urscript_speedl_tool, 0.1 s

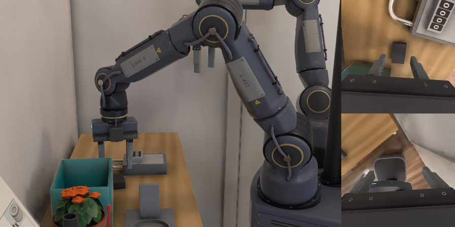R 113 228 1436, 0 100 0, 45 0 89, 110. L -141 420 1039, 0 100 0, 97 0 23, 56. Base. Camera 476, 0 26 96, 100 0 0

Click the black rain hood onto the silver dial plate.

speedl(in_tool([0.000, 0.000, 0.000, 0.00, 0.00, 0.00]), a=5) # right
rq_move(0) # right
speedl(in_tool([0.001, 0.003, 0.091, 0.00, 0.00, 0.00]), a=5) # left
rq_move(124) # left
set_base([0.000, 0.000, 0.00])
